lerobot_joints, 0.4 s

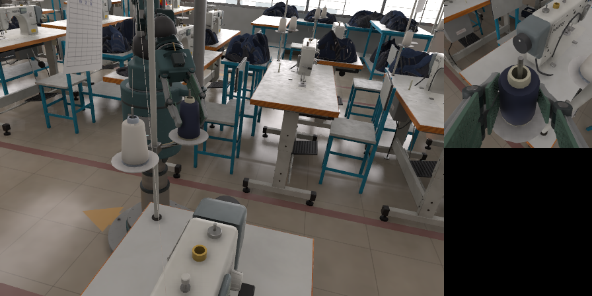R joints -32 4 144 11 41 -15, 598 400 1089, 58 51 -64, 66 -75 0, 59. Torso joints 187. Camera 1426 686 1462, -86 -19 -47, -25 97 7
{"j1.pos": -32.0, "j2.pos": 4.2, "j3.pos": 144.1, "j4.pos": 11.0, "j5.pos": 40.7, "j6.pos": -14.6, "grip.pos": 36, "t1.pos": 187.2}

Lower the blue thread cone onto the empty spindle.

{"j1.pos": -32.0, "j2.pos": 4.2, "j3.pos": 144.1, "j4.pos": 11.1, "j5.pos": 40.7, "j6.pos": -14.6, "grip.pos": 57, "t1.pos": 187.2}
